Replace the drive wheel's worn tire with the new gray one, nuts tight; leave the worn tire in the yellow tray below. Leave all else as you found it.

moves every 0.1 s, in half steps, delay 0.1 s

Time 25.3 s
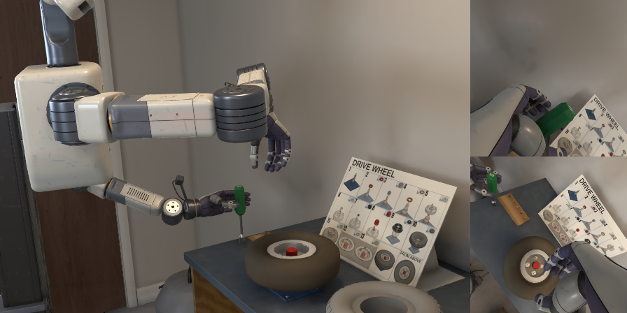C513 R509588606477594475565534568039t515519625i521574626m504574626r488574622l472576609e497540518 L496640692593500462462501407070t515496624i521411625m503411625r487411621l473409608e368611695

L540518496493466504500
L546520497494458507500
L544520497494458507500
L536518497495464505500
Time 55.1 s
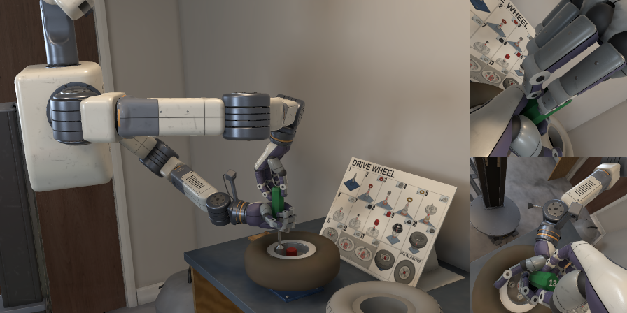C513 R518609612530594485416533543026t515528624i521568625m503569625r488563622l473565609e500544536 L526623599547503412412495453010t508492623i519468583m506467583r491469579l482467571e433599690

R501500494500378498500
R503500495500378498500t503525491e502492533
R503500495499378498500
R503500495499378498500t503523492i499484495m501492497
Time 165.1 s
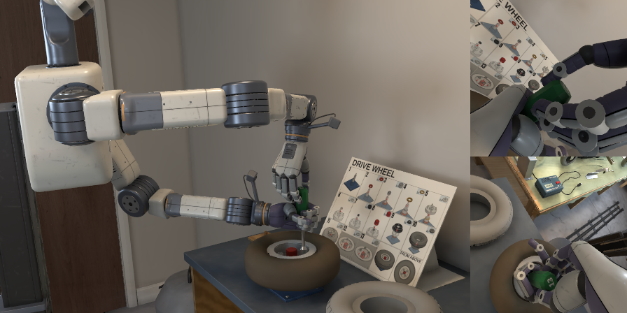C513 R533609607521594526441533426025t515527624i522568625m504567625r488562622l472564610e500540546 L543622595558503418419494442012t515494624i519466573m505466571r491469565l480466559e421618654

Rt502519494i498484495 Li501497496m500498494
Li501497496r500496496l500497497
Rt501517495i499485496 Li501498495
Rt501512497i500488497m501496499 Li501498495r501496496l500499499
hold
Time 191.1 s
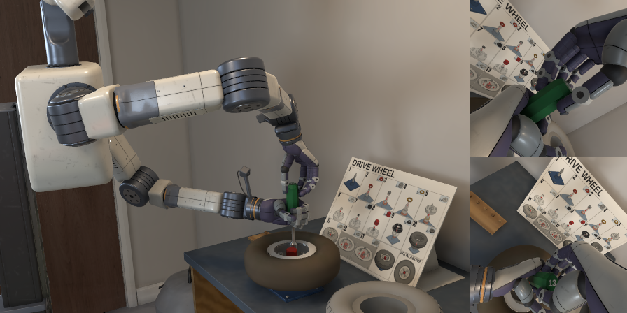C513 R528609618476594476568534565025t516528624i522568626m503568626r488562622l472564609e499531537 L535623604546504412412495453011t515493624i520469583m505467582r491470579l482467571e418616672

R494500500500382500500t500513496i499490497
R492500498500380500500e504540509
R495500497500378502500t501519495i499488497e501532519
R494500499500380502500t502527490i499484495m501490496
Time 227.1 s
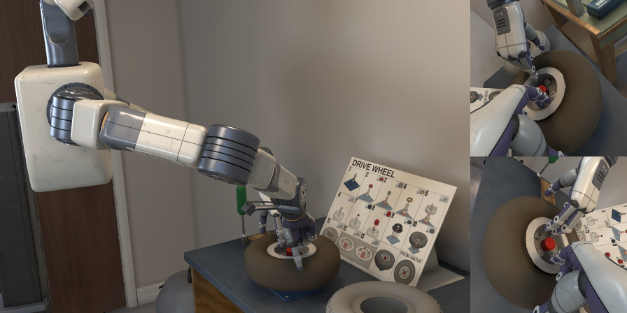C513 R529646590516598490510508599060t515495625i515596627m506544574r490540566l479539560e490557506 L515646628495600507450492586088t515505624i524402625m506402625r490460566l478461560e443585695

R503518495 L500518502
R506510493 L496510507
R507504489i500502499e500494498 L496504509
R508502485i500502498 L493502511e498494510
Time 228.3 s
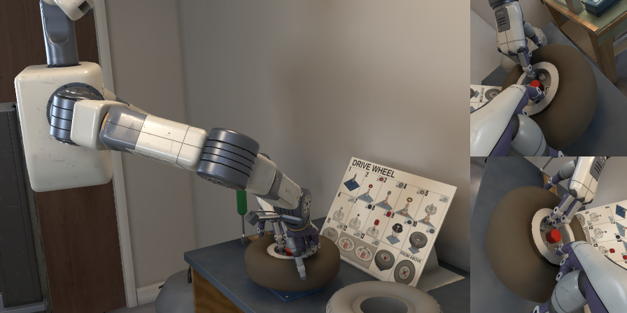C513 R530650587516598490509508599064t515495625i516604623m506544574r490540566l479539560e490558505 L514650630496600507450492586090t515505624i524400625m506400625r490460566l478461560e442585696

Ri497489503 Li500506502m500504501
Ri497489503 Li500506502m500504501
R505498495i497488503 Li500507502
R504496493i498487503 L499500504m500505500
R504494493i498487503 L499496504i500508501
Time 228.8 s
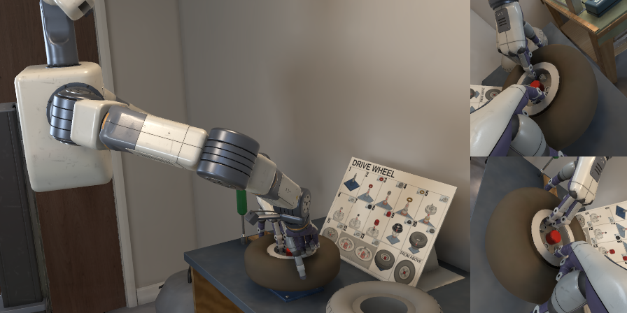C513 R530650587516598490509508599063t515495625i515602624m506544574r490540566l479539560e490558505 L514649629496600507450492586089t515505624i524400625m506401626r490460566l478461560e442585696

R504490491i498487502 L497492505
R506486493 L497488505i500508501
R506484493i497486502 L499486506
R506484491 L499486506i500509502
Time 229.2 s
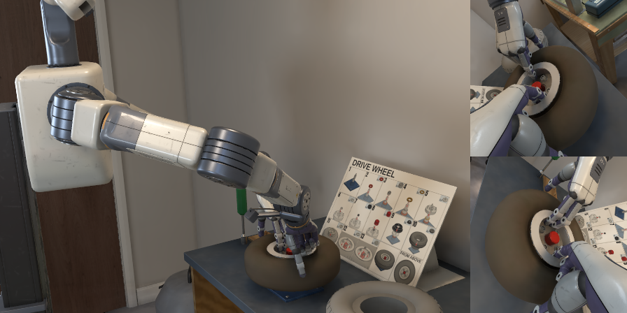C513 R530648587516598490509509599062t515495625i516600625m506544574r490540566l479539560e490557505 L514648629496600507450492586089t515505624i523400625m507401625r490460566l478461560e442584697

R506482491 L497484505m499506500
R504482493i497485502 L495484505
R504484493 L495488505i500510502
R504492491i497484502 L497494505
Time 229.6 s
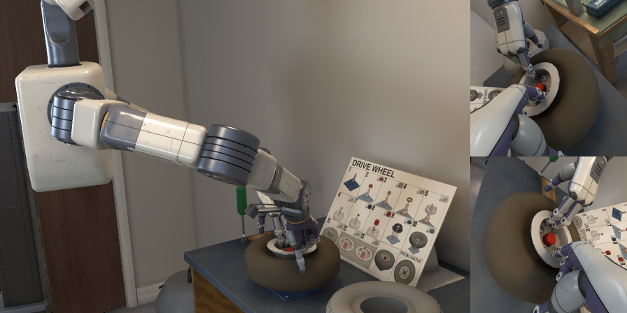C513 R530645587516598490509508599062t515495625i515600625m506544574r490540566l479539560e490556504 L514645629496600507450492586089t515505624i523400625m506401625r490460566l478461560e442583697

Li501510502
Li501511502m500506500
Ri498484502
R504498491499504498500i498483503 Lm500506501
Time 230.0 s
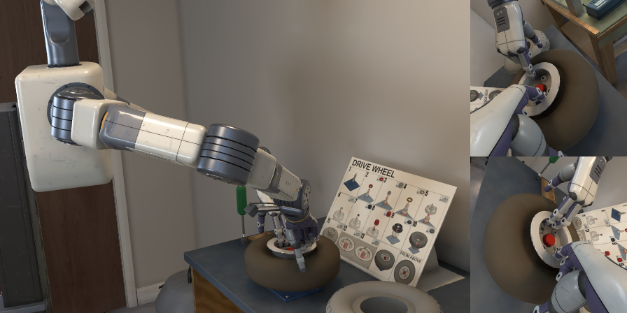C513 R530645587516598491508508599062t515495625i515600625m506544574r490540566l479539560e490556504 L514645629496600507450492586089t515505624i523401625m506401625r490460566l478461560e442583697

hold
Li501511502m499507501
Ri498483502 Lm499507500
Ri498483502 L496498507
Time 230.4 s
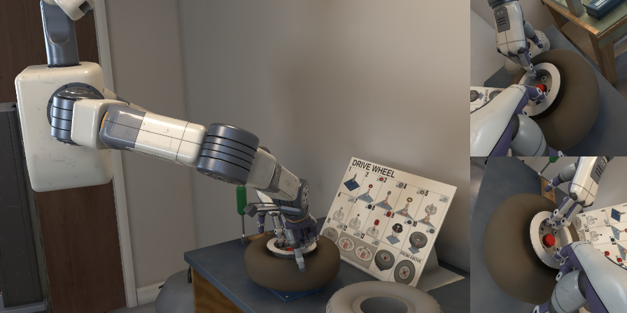C513 R530645587517598490509508599061t515495625i515599625m506544574r490540566l479539560e490556504 L514645629496600507450492586088t515505624i524401625m506402625r490460566l478461560e442583697

R507496489 Li500512502
R505494489 L496496507502500499500
R505492489501504496500i498483501 L496492507
R504490491 L496490509
R507492489 L496492509500500498500
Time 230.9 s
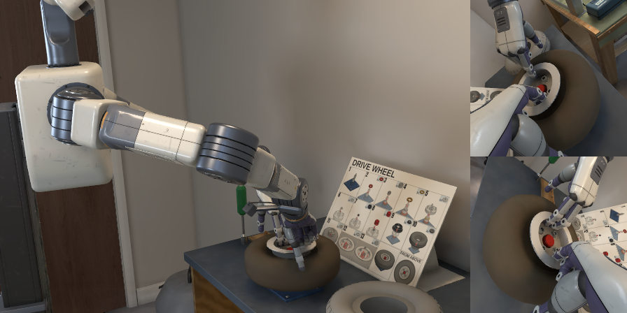C513 R529644587518598491509507599061t515495625i515598625m506544574r490540566l479539560e490555503 L514644629496600508450492586088t515505624i524401625m506401625r490460566l478461560e442583698

R507494489 Li501512501
hold
L496498507
R507498489 L496498507502500500500
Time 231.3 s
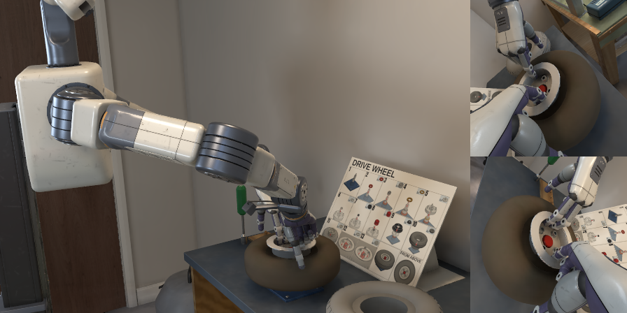C513 R529643588518598491509507599061t515495625i515598625m506544574r490540566l479539560e490555503 L514643629497600507450492586088t515505624i524402625m506401625r490460566l478461560e442583698

Ri498484502
hold
R507498489499502498500 Li500512502
Ri498483502
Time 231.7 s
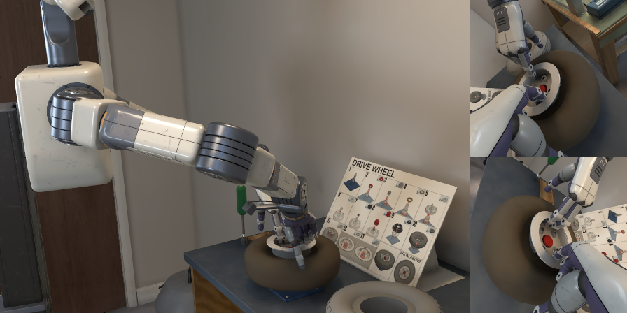C513 R529643587518598491509507599061t515495625i515599625m506544574r490540566l479539560e490555503 L514643629497600508450492586088t515505624i524402625m506402625r490460566l478461560e442583698

R507498489499504496500 L496498507500500498500
R507496489 L496498507501500496500
R507496489501504496500
hold
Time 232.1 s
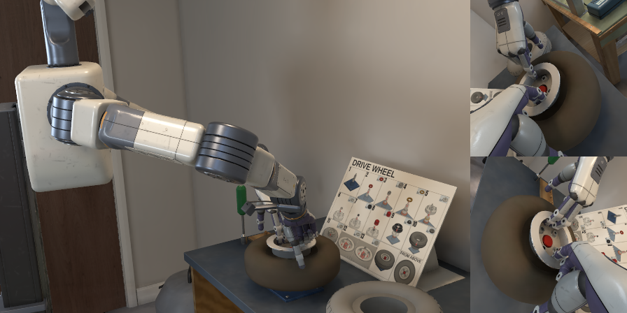C513 R529643587520598492509507599061t515495625i515598625m506544574r490540566l479539560e489555502 L514643629499600508450493586088t515505624i524402625m506402625r490460566l478461560e442583699

hold
hold
R506496491499504498500 L498498510
R506492491 L498494510
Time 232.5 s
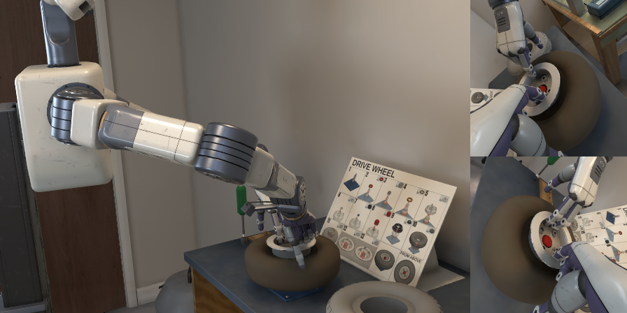C513 R529643587520598492509506599061t515495625i515598625m506544574r490540566l479539560e489555502 L514643629499600508450493586088t515505624i524402625m506402625r490460566l478461560e442583699

R508486492i497484502 L498486510502500499500
R506480493 L497480512i500512502
R500474498 L491476518
R494472509 L482474529500500500500
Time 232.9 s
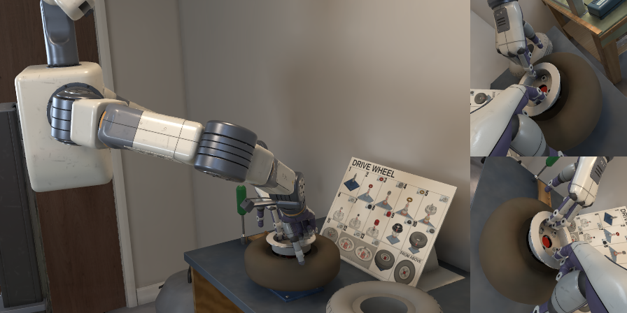C513 R529639588521598492509506599061t515495625i515598626m506544574r490540566l479539560e489553501 L513639630500600509450493586088t515505624i524402625m506402625r490460566l478461560e441581700

R479474524 L468476543
R465480541 L456482559
R451490555 L439492575
R441496568e515514539 L431498585e424480569
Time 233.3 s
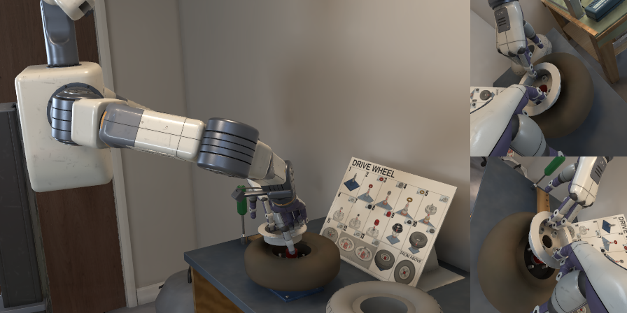C513 R521635597520598492509506599061t515495625i515598625m506544574r490540566l479539560e491553505 L506635639501600508450493586088t515505624i524401625m506401625r490460566l478461560e433579709

R435500574499504498500e517520548 L425502592e416474569
R435502576 L422504594
R433508578 L422508596
R433512576 L422512594
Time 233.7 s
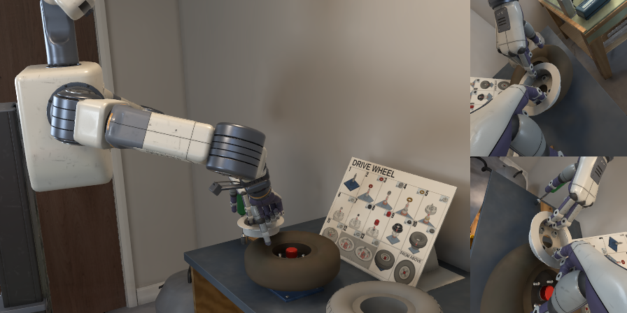C513 R507636614521597492509507599061t515495625i515599625m506544574r490540566l479539560e494559516 L492636655501600508450493586088t515505624i524401625m506401625r490460566l478461560e416574722

R436522572 L425522590
R441532568 L429534585
R446546565e496552571 L434546582
R449556561e490554570 L437554577
